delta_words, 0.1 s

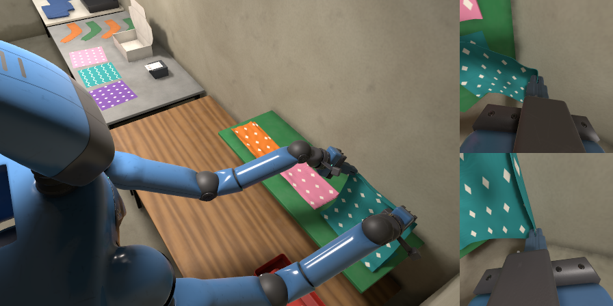R 554 827 535, 74 49 46, 42 -87 26, 2. L 435 827 732, 89 45 6, 42 -87 26, 2. Base. Camera 1348, 1 72 70, 100 -2 0

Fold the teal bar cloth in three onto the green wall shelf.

R right 16 down 20 away 9 tipaway 1 tipright 1 close 2 L right 16 down 21 away 10 tipaway 1 tipright 1 close 1 B500500500
